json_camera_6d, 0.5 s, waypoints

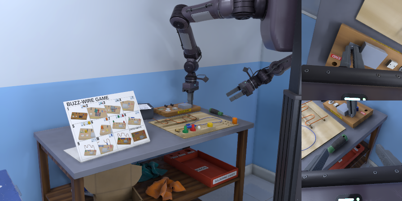R 440 -21 1690, -83 51 20, 9 -23 97, 110. L 224 16 1729, 0 97 23, -56 19 -80, 6. Base. Camera 459, 0 -97 -23
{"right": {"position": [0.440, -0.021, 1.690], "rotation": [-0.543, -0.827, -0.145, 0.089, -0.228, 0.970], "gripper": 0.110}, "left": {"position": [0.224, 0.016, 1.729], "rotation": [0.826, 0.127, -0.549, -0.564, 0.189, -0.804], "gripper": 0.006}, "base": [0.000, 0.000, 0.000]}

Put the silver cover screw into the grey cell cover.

{"right": {"position": [0.440, -0.021, 1.690], "rotation": [-0.544, -0.827, -0.144, 0.089, -0.228, 0.970], "gripper": 0.110}, "left": {"position": [0.229, 0.015, 1.733], "rotation": [-0.171, 0.227, -0.959, -0.985, -0.040, 0.166], "gripper": 0.000}, "base": [0.000, 0.000, 0.000]}
